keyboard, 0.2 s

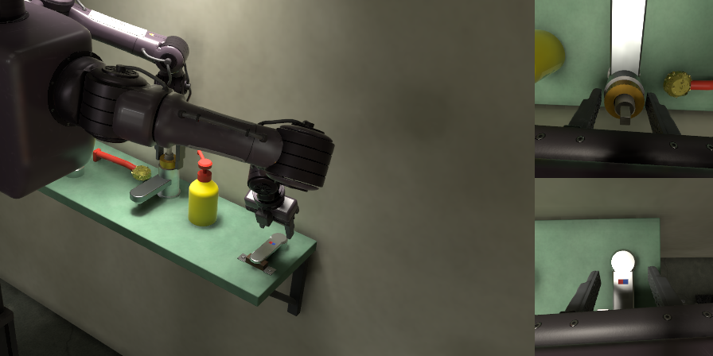R 105 902 1240, 21 90 37, 87 0 -49, 60. L -169 869 1454, -1 100 0, -82 -1 58, 56. Base. Camera 971, 5 53 85, 100 -9 0

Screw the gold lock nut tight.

L> a1 q13 x20
